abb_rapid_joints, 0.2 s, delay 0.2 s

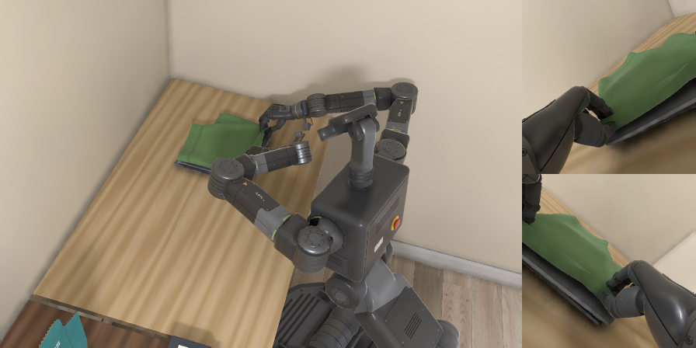R joints 98 76 -97 118 57 -28 33, 539 -258 57, 31 17 -93, 83 43 36, 0, tips 23 47 121, 21 63 127, 4 57 126, -13 50 122, -27 52 109. L joints 103 -4 -100 105 43 -115 123, 472 -67 58, 33 12 -94, -88 -32 -35, 2, tips 16 -42 122, 20 -60 127, 4 -58 126, -13 -53 122, -28 -52 109. Torso joints 166. Base. Camera -241 1024 1424, 35 -58 -73, -80 -59 9
T_ROB_R: MoveAbsJ [98.0,75.8,-96.7,118.1,57.1,-27.8,33.1], vmax, fine, tool0;
T_ROB_R: g_MoveTo 0.0;
T_ROB_R: Set_thumb [22.9,47.4,121.1];
T_ROB_R: Set_index [20.6,62.6,127.3];
T_ROB_R: Set_middle [4.2,56.6,125.7];
T_ROB_R: Set_ring [-13.0,50.0,121.7];
T_ROB_R: Set_little [-27.0,52.3,109.0];
T_ROB_L: MoveAbsJ [102.6,-4.3,-100.5,105.3,42.6,-115.5,123.1], vmax, fine, tool0;
T_ROB_L: g_MoveTo 2.1;
T_ROB_L: Set_thumb [15.6,-42.1,122.4];
T_ROB_L: Set_index [20.4,-60.0,126.6];
T_ROB_L: Set_middle [4.3,-58.3,125.6];
T_ROB_L: Set_ring [-12.6,-52.7,122.3];
T_ROB_L: Set_little [-27.7,-52.2,109.2];
Set_torso [165.9];
Set_base [0.0,0.0,0.0];

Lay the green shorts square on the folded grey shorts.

T_ROB_R: MoveAbsJ [97.8,76.4,-97.1,118.5,57.3,-27.9,32.6], vmax, fine, tool0;
T_ROB_R: Set_thumb [21.7,78.8,100.9];
T_ROB_R: Set_index [19.3,31.6,113.8];
T_ROB_R: Set_middle [4.8,44.5,118.6];
T_ROB_R: Set_ring [-13.0,50.6,121.7];
T_ROB_R: Set_little [-27.0,52.2,109.0];
T_ROB_L: MoveAbsJ [102.2,-4.9,-101.0,105.5,43.3,-115.5,124.4], vmax, fine, tool0;
T_ROB_L: g_MoveTo 0.0;
T_ROB_L: Set_thumb [21.6,-78.5,100.1];
T_ROB_L: Set_index [19.6,-31.7,113.5];
T_ROB_L: Set_middle [4.8,-45.0,118.8];
T_ROB_L: Set_ring [-12.1,-49.9,121.2];
Set_base [0.1,0.0,0.0];
